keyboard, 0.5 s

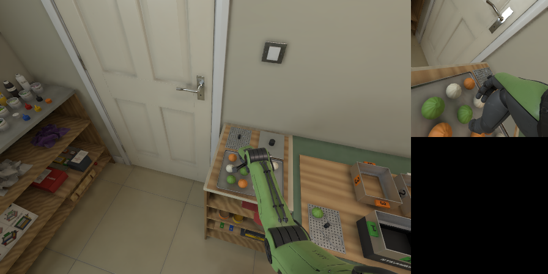R 180 742 508, 20 98 4, -19 0 98, 46, tips 15 17 125, 24 78 126, 7 78 125, -10 40 66. Base. Camera 821, 0 74 67, 100 0 0

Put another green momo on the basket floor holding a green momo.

> f37 x1
